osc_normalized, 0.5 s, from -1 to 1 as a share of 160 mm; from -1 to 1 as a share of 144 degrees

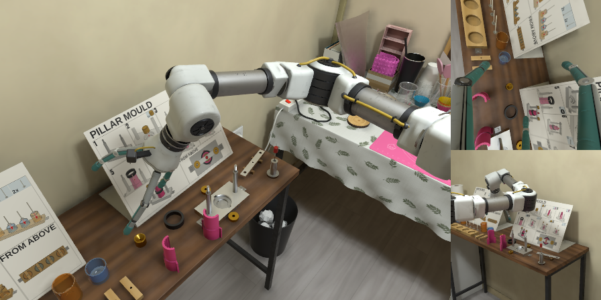R 720 -141 200, 57 12 -81, 41 -90 15, 175, tips 0 -96 200, 83 48 200, -83 48 200. Base. Camera 353 312 798, 21 -73 -65, -96 -28 0

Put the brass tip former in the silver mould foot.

[0.034, -0.083, -0.110, -0.022, 0.006, -0.005, -1.00, 0.000, 0.000, 0.000, 0.000, 0.000, 0.000, 0.000, 0.000, 0.000, 0.000, 0.000, 0.000]
